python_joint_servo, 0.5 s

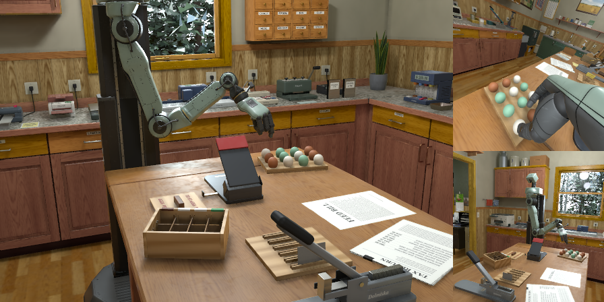R joints -76 10 117 -23 -91 56, 269 516 130, -8 29 -95, 95 32 1, 26, tips 20 25 148, 20 87 150, 8 52 90, -13 48 80. Torso joints 708. Base. Camera 1945 -226 574, -91 31 -27, 33 94 -2
arm.servo_j([-1.332, 0.172, 2.040, -0.400, -1.594, 0.971])
arm.gripper.move(0.026)
arm.move_thumb(0.020, 0.025, 0.148)
arm.move_index(0.020, 0.087, 0.150)
arm.move_middle(0.008, 0.052, 0.090)
arm.move_ring(-0.013, 0.048, 0.080)
torso.move(0.708)
base.move(0.000, 0.000, 0.000)

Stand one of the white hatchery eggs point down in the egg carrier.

arm.servo_j([-1.325, 0.172, 2.038, -0.394, -1.590, 0.967])
arm.move_thumb(0.020, 0.024, 0.149)
arm.move_index(0.019, 0.087, 0.150)
arm.move_middle(0.007, 0.053, 0.089)
arm.move_ring(-0.013, 0.049, 0.080)
base.move(0.010, 0.000, 0.010)
